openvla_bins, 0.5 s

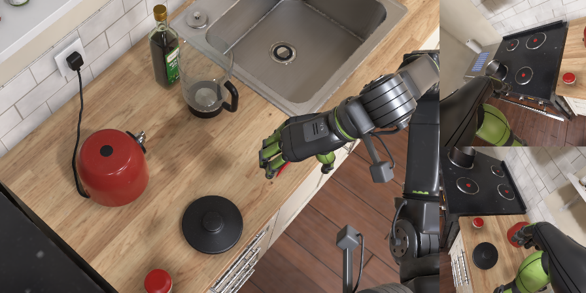R 135 40 961, -2 45 89, -100 4 -4, 84, tips 15 -3 124, 21 95 125, 4 97 125, -13 97 122, -28 98 106. L 81 274 805, -1 46 89, 100 -6 4, 96, tips 15 12 123, 21 -106 124, 4 -106 125, -13 -107 122, -28 -104 102. Camera 1287, 1 -46 -89

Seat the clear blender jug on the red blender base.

102 95 168 140 143 184 131 128 139 128 128 117 128 128 116 128 128 116 128 129 117 129 128 128 128 128 128 128 255 128 128 128 128 128 128 128 128 128 128 128 128 128 128 128
